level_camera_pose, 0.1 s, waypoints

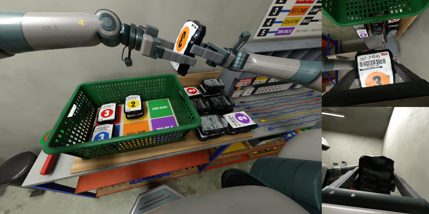R 92 115 419, -93 -33 -18, -19 1 98, 120. L 91 151 418, 93 33 19, -20 0 98, 120. Base. Head -18 46. Camera 594, 0 72 69, 100 0 0
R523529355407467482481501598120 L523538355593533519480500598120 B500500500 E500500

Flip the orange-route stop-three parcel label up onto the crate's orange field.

R523529355407467482480501598128 L523538355592534518481500598110 E501500
